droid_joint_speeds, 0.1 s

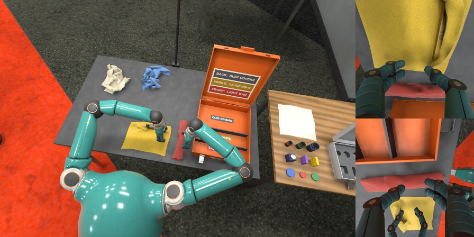R joints 111 95 -61 125 112 -89 -119, 416 -247 93, -1 12 -99, -100 2 1, 40, tips 0 -29 146, 12 28 147, -12 28 147. L joints 142 34 -94 95 -68 68 86, 446 -102 49, 0 -15 -99, 100 -1 0, 40, tips 0 29 146, 12 -28 146, -12 -28 147. Torso joints 321. Base. Camera 21 -215 1124, 46 3 -89, 16 -99 5

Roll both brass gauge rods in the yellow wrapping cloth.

[0.05, -0.37, -0.02, -0.15, -0.11, 0.02, 0.21, 0.68, 0.000, 0.000, 0.000, 0.000, 0.000, 0.000, 0.000, 0.000, 0.000, 0.06, 0.29, -0.09, 0.17, 0.08, -0.06, -0.15, 0.68, 0.000, 0.000, 0.000, 0.000, 0.000, 0.000, 0.000, 0.000, 0.000, 0.004, 0.000, 0.000, 0.00]
